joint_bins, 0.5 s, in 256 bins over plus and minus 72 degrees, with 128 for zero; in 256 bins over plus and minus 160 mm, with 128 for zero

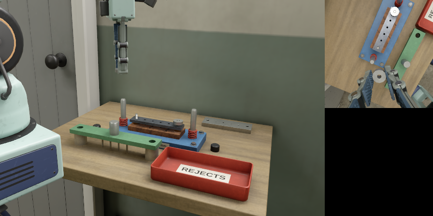R joints -8 8 6 117 -2 55 47, 413 89 212, 1 -1 -100, -53 -85 0, 26. Torso joints 383. Base. Camera -134 -499 355, 74 59 -31, 63 -77 3

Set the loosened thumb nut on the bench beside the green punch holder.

115 121 136 146 128 117 181 0 128 128 128 128
